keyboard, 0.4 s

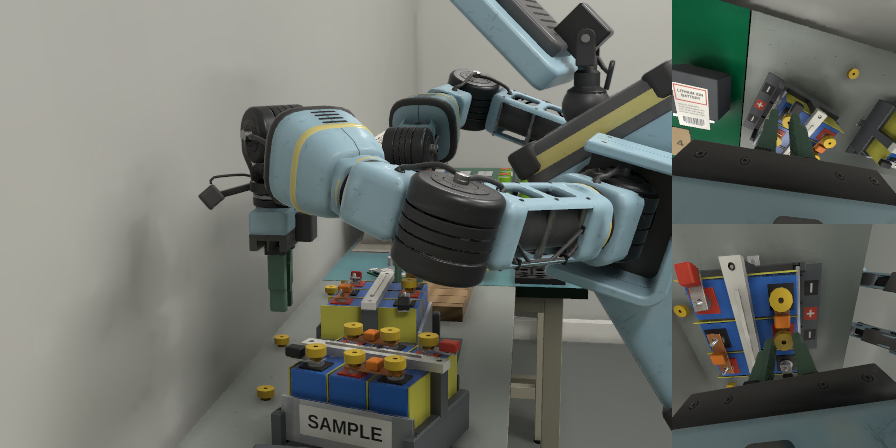R 114 368 1496, 0 100 0, 100 0 -4, 24. L -74 308 1136, 0 100 0, 19 0 98, 16. Base. Camera 511, 0 18 98, 100 2 0

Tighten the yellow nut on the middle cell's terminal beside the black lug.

R> r1 z10
